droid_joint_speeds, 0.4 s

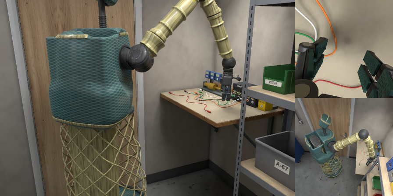R joints 148 28 -39 115 2 -23 38, 478 -656 84, 0 0 -100, -100 -5 0, 70. Torso joints 689. Base. Camera -1254 -851 564, 88 39 -28, 40 -92 -2

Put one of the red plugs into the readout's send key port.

[0.07, -0.19, -0.13, 0.50, 0.58, 0.30, 0.64, 0.38, 0.000, 0.000, 0.000, 0.000]
